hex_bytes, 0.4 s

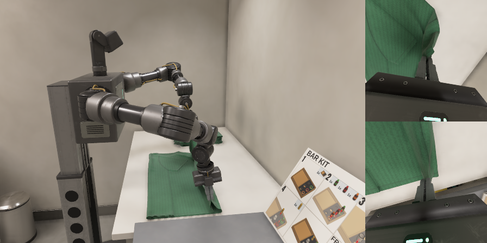R 105 597 942, 15 99 2, 98 -15 11, 2. L 41 503 1440, 15 99 2, 98 -15 11, 4. Base. Camera 1470, 0 27 96, 100 2 0

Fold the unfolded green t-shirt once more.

8037C37F47CD7F5801FFF8047497F27E08007FFF1E800800800
